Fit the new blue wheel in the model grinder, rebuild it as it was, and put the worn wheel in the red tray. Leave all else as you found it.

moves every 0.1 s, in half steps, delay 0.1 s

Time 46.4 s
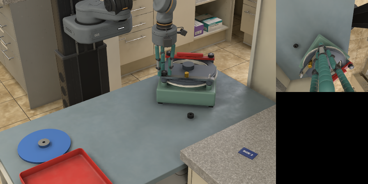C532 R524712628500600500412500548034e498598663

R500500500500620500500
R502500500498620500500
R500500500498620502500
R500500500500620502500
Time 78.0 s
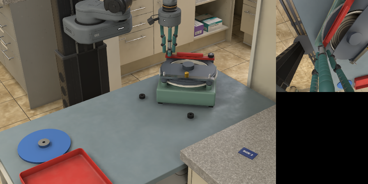C532 R532711675500600500574500432034e499591687

R500500500500620500500
R500500500500620500500
R500500500498622500500
R500500500498622500500
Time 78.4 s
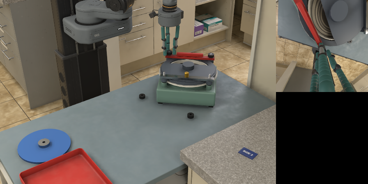C532 R532712675500600500493500400034e500591690

R500498500498620500500
R500500500500620500500
R500500500500620500500
R500500500498620500500
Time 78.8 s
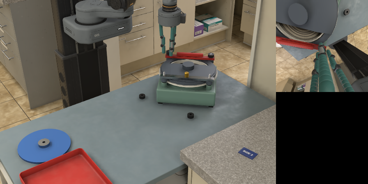C532 R532711675500600500418501443034e500591692

R500500500498620502500
R500500502500620500500
R500500500498620500500
R500500500498620500500
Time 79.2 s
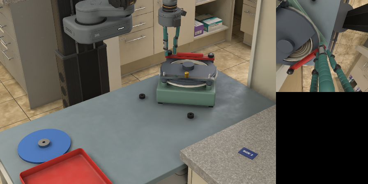C532 R532711675500600500404500529034e501592695

R502500500498620500500
R500500500498620500500
R500500500500622502500
R500500500500622500500
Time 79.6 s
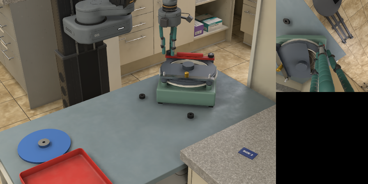C532 R532711675500600500453500588034e502592697

R500500500498620500500
R500500500498612502488
R500500500498570502500
R500500500500526500500
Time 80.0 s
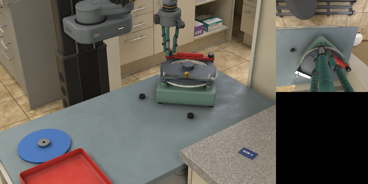C532 R532711675500600500536500593027e502593699

R500500500
hold
R500500500500498500495
hold
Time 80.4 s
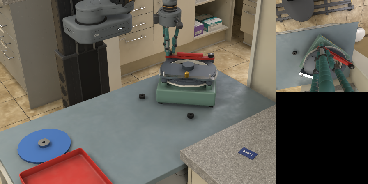C532 R532711675500600500538500593026e502593699

hold
R500500500500450500500
R500498500500400500500
R500498500500380500500
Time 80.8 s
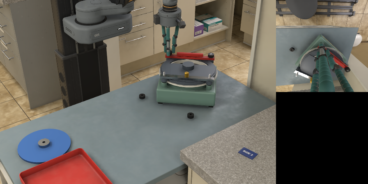C532 R532711675500600500502500600025e502593698

R500498500500380498500
R500498500502380500500e497498496
R500498502502380500500
R500496502502380500500
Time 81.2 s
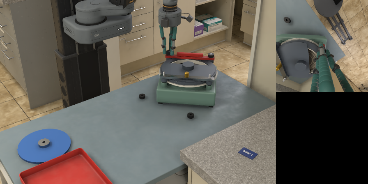C532 R532711675500600500431500573025e502592697

R500496502502378500500
R500496502502378500500
R500496502502380500500
R500496502502380500500
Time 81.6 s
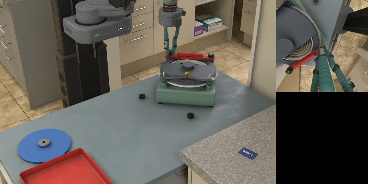C532 R532711675500600499402500481025e501592695

R500496502504380499500
R500494502504380499500
R498494502502380502500
R498494502500378500500
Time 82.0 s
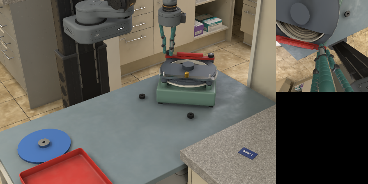C532 R532711675500600500444500417025e500591692

R498494502502378500500
R498494502502380502500
R498494502502380502500
R498494502500380500500
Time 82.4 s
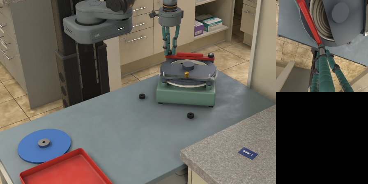C532 R532711675500600500541500409025e499591688

R498492500500380500500
R498492500502380500500
R498492500502380500500
R498492500500380500500
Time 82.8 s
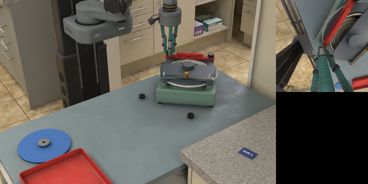C532 R532710675500600500597500475025e497591685

R498498500500388500500
R498502500500428500500
hold
hold
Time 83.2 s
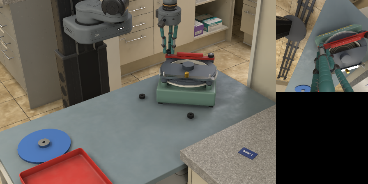C532 R532710675501600500596500528025e495591683

hold
R500492500500500502500
R500484500e493494508
R500480500e488492509
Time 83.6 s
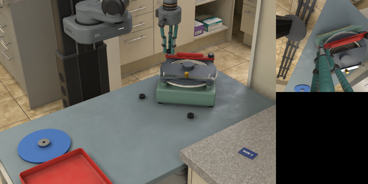C532 R532709675500600500596500528025e495591684

R502480502500506498500e488494509
R519476512500542500500
R541472528500580500500
R562482544498598500500
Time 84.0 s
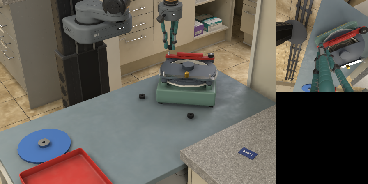C532 R536703678500600501600500498025e494589688

R575494554498602500500
R577506555498602500500
R574518552500602500500
R558546541500600498500
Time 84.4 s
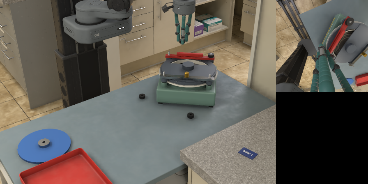C532 R550704688499600500578501437025e504592694

R541572530499600496500
R529588523499602496500
R524592515500602498500
R519592514498602498500
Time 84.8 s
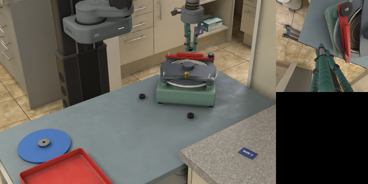C532 R559719695499600500514500401025e520599699

R517590513498602498500
R514580509497602496500
R509568506499598496500
R507550503500572498500
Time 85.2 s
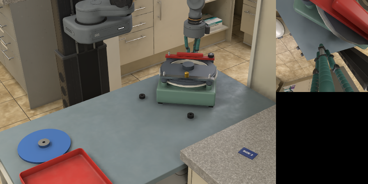C532 R563739697500600500435500424025e535614702

R502534502500544498500
R500520500500520498500
R498512500500506500500
R500506498
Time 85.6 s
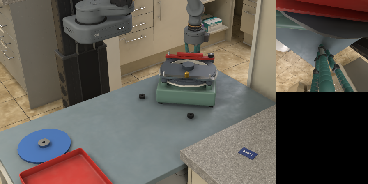C532 R563745698500600500421500438025e538618702

hold
hold
R500504500500500500511
hold
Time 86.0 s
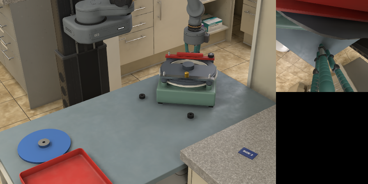C532 R563745698500600500421500438027e538618702

hold
hold
hold
hold
R502478498498538500500
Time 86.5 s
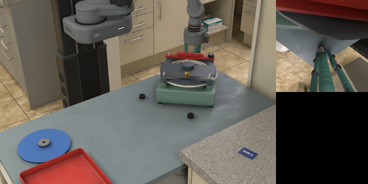C532 R563745698500600500421500438037e538618702

R502454498498578500500
R502430498500594500500
R503414493500596500497
R506406489500596500500
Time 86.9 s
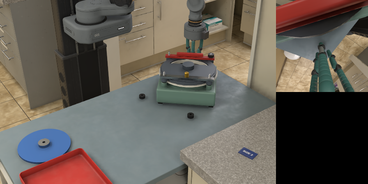C532 R563734697500600500401500488037e530609704

R509402486498596502500e448458517
R511402483498594502500e454466516
R512406479498594502500e463474508
R522424457500596502500
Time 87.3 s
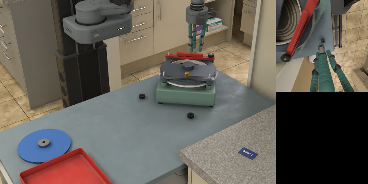C532 R565715694500600500412500548034e522602706

R533446434500596500500
R542468418500596500500
R545482413498594502500
R542496420498594502500
